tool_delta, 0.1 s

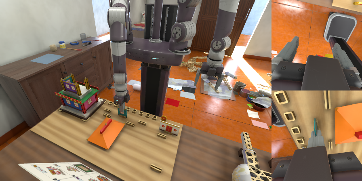R -78 577 614, 0 100 0, -42 0 -91, 2. L 388 402 623, 0 100 -1, -91 1 41, 94. Base. Camera 1384, 1 58 82, 100 -1 0

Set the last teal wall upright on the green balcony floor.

R500500488500500500498 L500500500500500500500 B500500500
